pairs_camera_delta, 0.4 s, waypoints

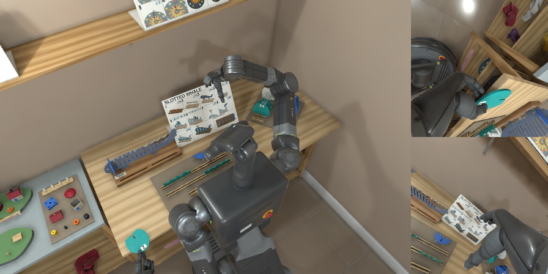R 42 -194 1221, 4 61 79, -53 -66 54, 96, tips 15 -12 123, 21 106 124, 4 106 125, -13 107 122, -28 104 102. L -301 544 1315, -17 -77 61, -4 -61 -79, 24, tips 15 -27 125, 23 -66 126, 6 -66 126, -10 -40 66, -21 -39 60. Base. Camera 1360, -4 -62 -79

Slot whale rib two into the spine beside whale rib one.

R: position x=+0 y=+0 z=+0 rotation rx=+0.0 ry=+0.1 rz=+0.0 | L: position x=-1 y=-7 z=+6 thumb thumb_x=+0 thumb_y=+0 thumb_z=+0 index index_x=+0 index_y=+0 index_z=+0 middle middle_x=+0 middle_y=+0 middle_z=+0 ring ring_x=+0 ring_y=+0 ring_z=+0 little little_x=+0 little_y=+0 little_z=+0 | base forward=+0 left=+0 turn_left=+0.0
